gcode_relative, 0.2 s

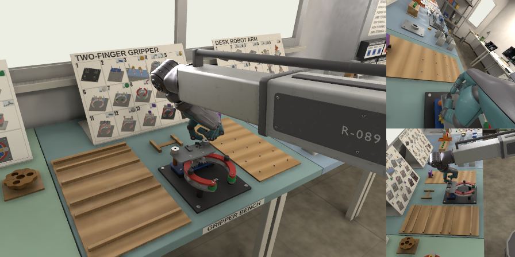R 694 -11 67, 2 -1 -100, -54 -84 -1, 0, tips 19 33 104, 19 62 105, 7 32 70, -8 29 64, -18 31 57. Base. Camera 83 401 510, 75 -45 -48, -49 -87 5

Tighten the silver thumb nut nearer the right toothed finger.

G91 G1 X0.5 Y-0.1 Z-0.1 A-0.1 B0.4 C-5.1 S0.2
